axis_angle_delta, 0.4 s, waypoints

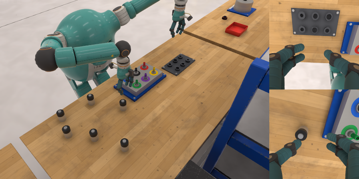R 475 -109 980, -2 2 -100, -29 96 2, 52, tips 0 -35 145, 12 34 147, -12 34 147. L 419 374 1071, -1 0 -100, 3 -100 0, 40, tips 0 29 145, 12 -28 147, -12 -27 146. Base. Camera 1052 -603 1700, -52 50 -70, 71 71 -2

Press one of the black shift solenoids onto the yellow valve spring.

right position: 1.4 -3.7 -1.9; rotation: -0.90 -0.43 -0.05 0.9; gripper: 5.2; thumb: 0.0 0.0 0.0; index: 0.0 -0.1 0.0; middle: 0.0 0.0 0.0
left position: 0.0 0.0 0.0; gripper: 4.0; thumb: 0.0 0.0 0.0; index: 0.0 0.0 0.0; middle: 0.0 0.0 0.0
base: 0.0 0.0 0.0
